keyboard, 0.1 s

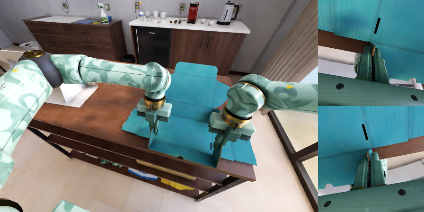R 207 389 186, -7 98 -17, 96 2 -28, 2. L -21 390 251, -5 98 -18, 96 -1 -28, 2. Base. Head 16 46. Camera 454, 0 72 70, 100 0 0

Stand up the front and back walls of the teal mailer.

R> d1 f1 w2 k4 j1 x2 L> d1 f1 w3 k4 j1 x2
